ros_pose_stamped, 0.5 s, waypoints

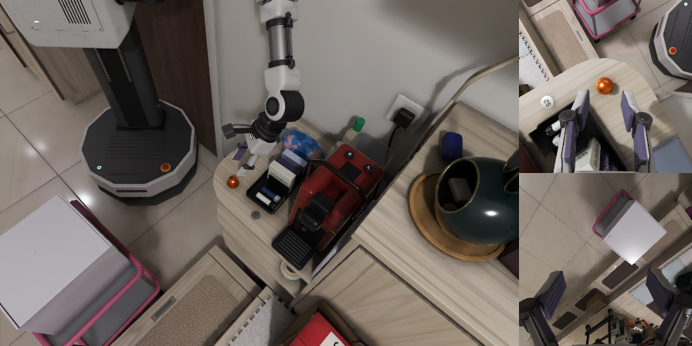R 563 -247 423, 0 0 -100, 0 100 0, 96. L 532 498 95, 11 -43 -89, -97 -23 -1, 41. Camera 979 486 794, -51 8 -86, 4 100 6
right_pose: {position: {x: 0.5635, y: -0.2465, z: 0.4231}, orientation: {x: 0.000, y: -1.000, z: 0.000, w: 0.001}}
right_gripper: {position: 0.0960}
left_pose: {position: {x: 0.5321, y: 0.4981, z: 0.0952}, orientation: {x: 0.762, y: -0.605, z: 0.182, w: 0.140}}
left_gripper: {position: 0.0407}

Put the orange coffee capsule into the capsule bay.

right_pose: {position: {x: 0.5637, y: -0.2468, z: 0.4229}, orientation: {x: 0.000, y: -1.000, z: 0.000, w: 0.000}}
left_pose: {position: {x: 0.5376, y: 0.4801, z: 0.0339}, orientation: {x: 0.770, y: -0.588, z: 0.197, w: 0.152}}
